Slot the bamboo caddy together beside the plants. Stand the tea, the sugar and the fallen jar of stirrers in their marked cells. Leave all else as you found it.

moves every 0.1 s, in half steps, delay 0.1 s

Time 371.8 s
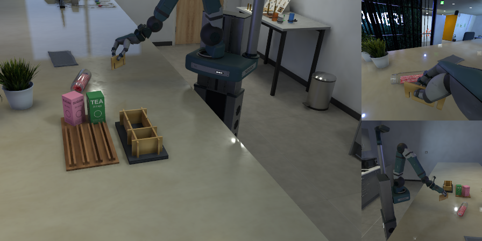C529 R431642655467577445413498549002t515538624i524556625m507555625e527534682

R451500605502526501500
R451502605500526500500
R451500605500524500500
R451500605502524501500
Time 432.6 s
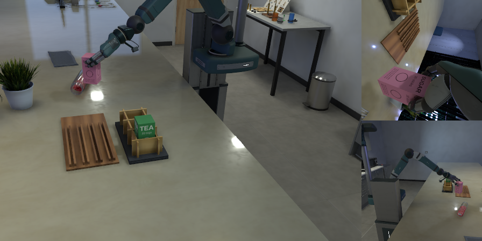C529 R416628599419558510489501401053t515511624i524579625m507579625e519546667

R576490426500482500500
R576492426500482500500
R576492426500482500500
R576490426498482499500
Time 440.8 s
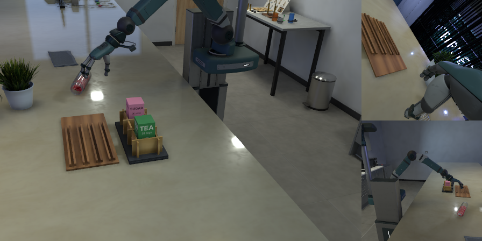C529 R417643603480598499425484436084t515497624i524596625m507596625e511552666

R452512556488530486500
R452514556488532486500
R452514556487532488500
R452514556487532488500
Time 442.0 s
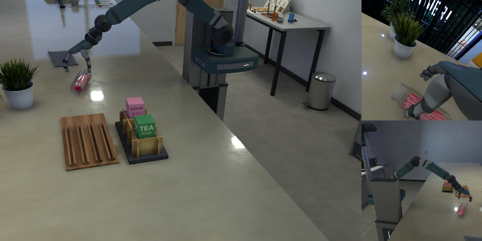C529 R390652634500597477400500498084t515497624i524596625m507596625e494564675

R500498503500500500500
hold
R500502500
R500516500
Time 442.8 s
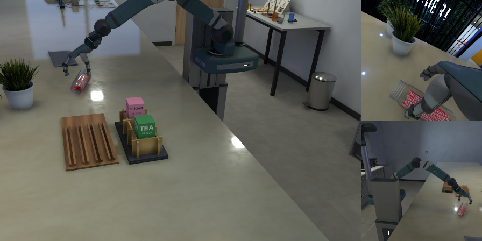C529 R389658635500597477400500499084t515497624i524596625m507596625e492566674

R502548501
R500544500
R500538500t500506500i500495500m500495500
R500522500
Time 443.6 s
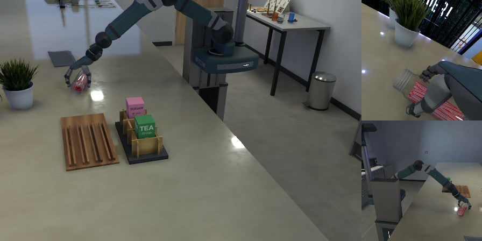C529 R389671635500598478400500498070t515504624i524589625m507589625e489572673

Rt500505500i500495500m500495500
Rt500505500i500495500m500495500
Rt500505500i500495500m500495500
Rt500499500i501500500m500495500
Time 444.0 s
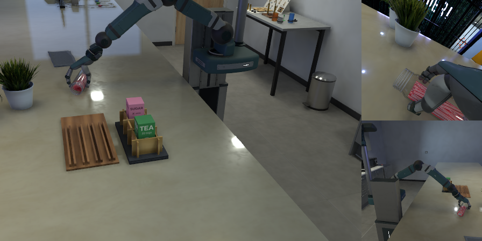C529 R389671635500598478400500498060t515509624i524584625m507584625e489572673

Rt500501500i500499500m500499500
Rt500506500i500498500m500499500
Rt500508500i499497500
Rm500498500
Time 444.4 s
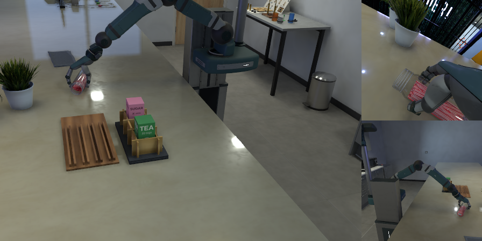C529 R389671635500598478400500498059t515509624i524583625m507582625e489572673

Ri500496500m500497499
hold
hold
R501478508500502500500
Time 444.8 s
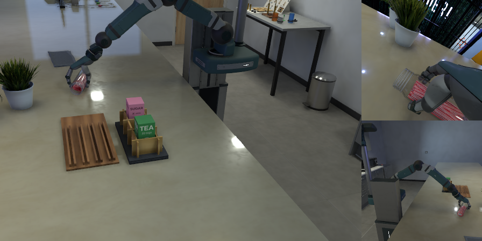C529 R389671635500598478400500498057t515510624i524583625m507582625e489572673

R500456517
R500442527500504500500
R499438532500506500500
R500438537500506500500
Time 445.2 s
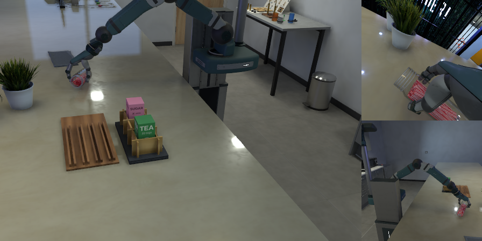C529 R389662639500597478400500500057t515510624i524582626m507582625e492566676

R500442542501506498500
R498446550501508498500
R497450555500508500500
R499458559500510500500
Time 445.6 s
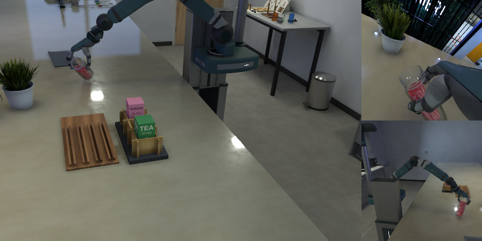C529 R389651647499597478400500505057t515510624i524581625m507582625e495561680

R500462562500510500500
R499464563500510500500
R498464560500508500500t501507500m500495500
R500460542500506500500
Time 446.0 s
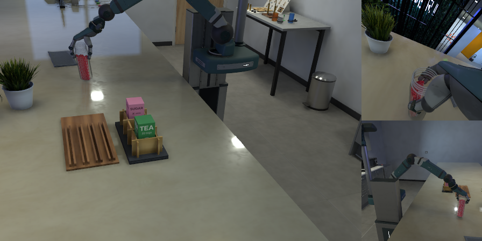C529 R389643659497597478401500512055t515511625i524580625m507583625e499556685

R499458522
R500472510
R500490503501500498500
hold
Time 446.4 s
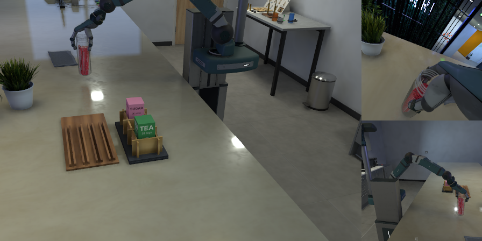C529 R389635665496597478401500515055t516512625i524579625m507583626e502553687

R500500500500500500500
hold
R502498497t499507499i500498500m500493499
R514492478500496500500t499513498i499495499m499490498
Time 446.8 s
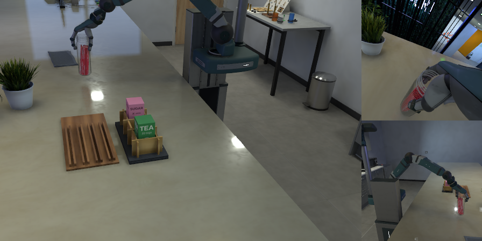C529 R389635665497598478401500515055t516512625i524579625m507583626e502553687

R527486456500492500500t500518497i499492499m499488497
R543478430500488500500t500518497i499493499
R553474413500484500500t500519497i500493499m500486497
R558472406500482500500
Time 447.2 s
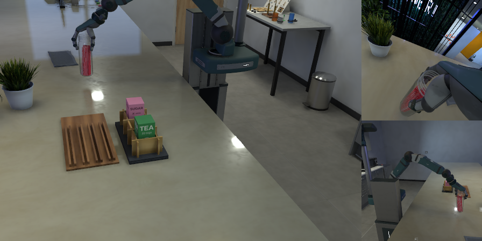C529 R394633657498597478400500510052t515513624i523577625m506582625e505551685

R559472405500482500500
R559472405498482499500
R559472402500482497500
R559472402498480499500
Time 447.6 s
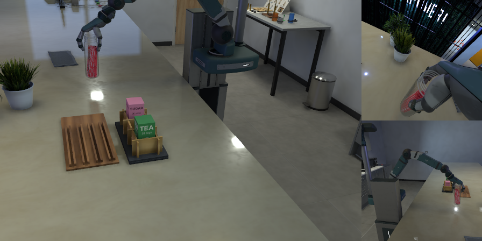C529 R408626635501597477400500495052t515513624i524577625m506582625e515545679

R559474402500480500500
R560472403500480500500
R559472402498480499500
R559472402498482499500
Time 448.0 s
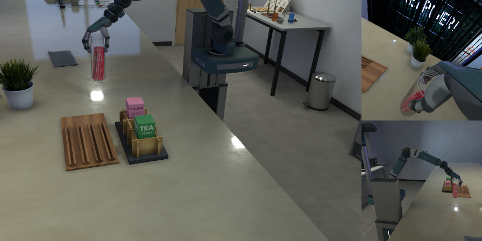C529 R418621618504597478402500482052t515513624i524577625m506582625e519544676

R560472403498482499500
R562472401500480500500
R562472401500480500500
R560472403498482499500
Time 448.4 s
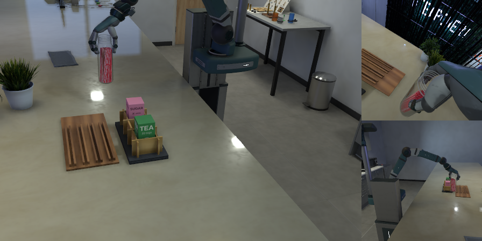C529 R431616598507597478405500469052t515513624i524577625m506582625e523543671

R560472403498482499500
R560474403500480500500
R560474403500482500500
R560472403498482499500
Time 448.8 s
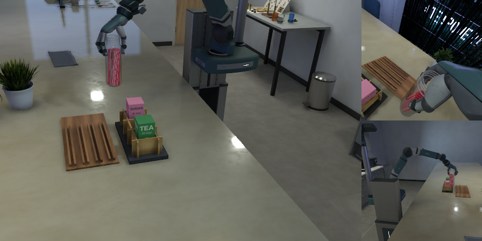C529 R443610578511597480410501456052t515513624i524577625m506582625e525545664

R560472403498482499500
R560472403500482500500
R562474404500484500500
R562474404498484499500
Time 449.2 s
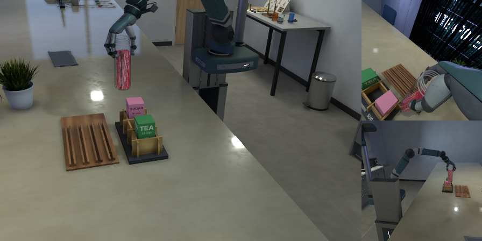C529 R455604558514597481417501444052t515513624i524577625m506582625e525549655

R562478404498484499500
R559494405500484500500
R554514411500486500500
R539534439498492499500
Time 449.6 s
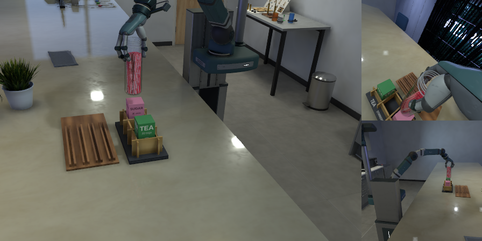C529 R467600538516597483424501435052t515513624i524577625m506582625e525558643

R522542469498496499500
R509526491
R504508498
hold
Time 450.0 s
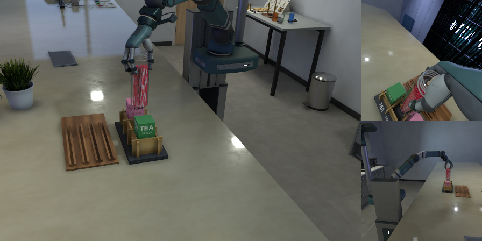C529 R473607530517597484427502432052t515513624i524577625m506582625e525563638

R500500500
R500502500
R502510497499498502500
R505522494
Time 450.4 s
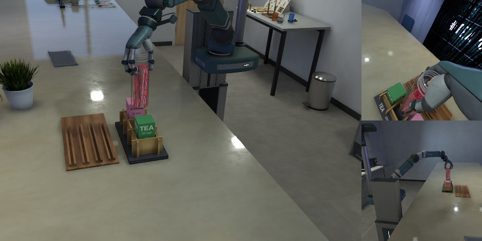C529 R473608529517597484427502432052t515513624i524577625m506582625e526563638

R504536495
R501550498
R500556500
R500554500
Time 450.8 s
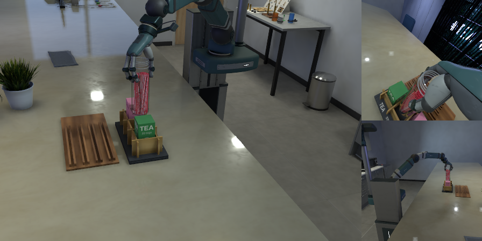C529 R473615528517597483428501431052t515513624i524577625m506582625e526563637

R500542500
R499530502
R499524502
R499526502
